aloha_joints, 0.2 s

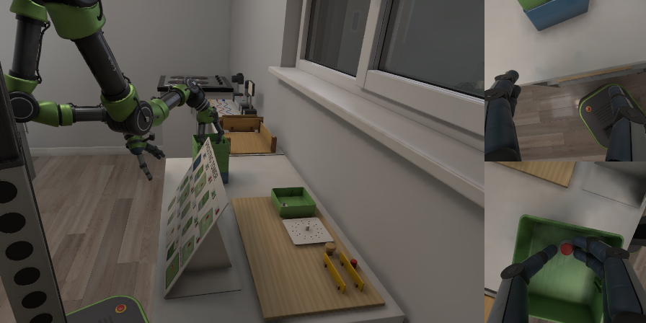R joints -38 21 78 -39 -77 -150, 560 11 1047, 0 -37 -93, -100 -1 0, 22, tips 0 -20 146, 12 19 147, -12 19 147. L joints 2 -26 110 40 -87 33, 360 132 947, 51 -19 -84, -60 -77 -19, 126, tips 0 75 145, 12 -74 147, -12 -74 147. Torso joints 834. Base. Camera -21 -1022 1513, 53 74 -41, 83 -56 5
[0.036, -0.447, 1.915, 0.697, -1.514, 0.569, 1.00, 0.000, 0.075, 0.145, 0.012, -0.074, 0.147, -0.012, -0.074, 0.147, -0.655, 0.364, 1.364, -0.675, -1.340, -2.613, 0.18, 0.000, -0.020, 0.146, 0.012, 0.019, 0.147, -0.012, 0.019, 0.147, 0.834, 0.000, 0.000, 0.000]

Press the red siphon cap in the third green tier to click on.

[0.036, -0.447, 1.915, 0.697, -1.514, 0.569, 1.00, 0.000, 0.075, 0.145, 0.012, -0.074, 0.147, -0.012, -0.074, 0.147, -0.655, 0.365, 1.372, -0.674, -1.345, -2.618, 0.18, 0.000, -0.021, 0.146, 0.012, 0.020, 0.147, -0.012, 0.020, 0.147, 0.834, 0.000, 0.000, 0.000]
